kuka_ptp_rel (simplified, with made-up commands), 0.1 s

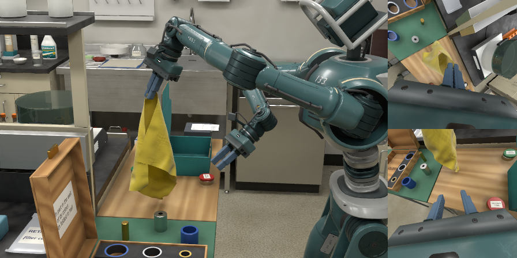R joints 80 37 -112 135 11 -72 94, 406 -44 128, 71 33 -63, 42 -91 0, 40. L joints 113 12 -94 66 90 -86 -74, 605 43 374, 42 1 -91, 71 -62 32, 2. Torso joints 472. Base. Camera 339 1445 760, 9 -94 -33, -100 -10 1

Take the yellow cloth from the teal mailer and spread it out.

R: PTP_REL {A1 -0.07, A2 -0.05, A3 -0.04, A4 -0.07, A5 -0.10, A6 0.02, A7 0.05}
L: PTP_REL {A1 -1.00, A2 0.39, A3 -0.41, A4 1.68, A5 0.04, A6 0.24, A7 0.04}
L: GRIP(0.0)
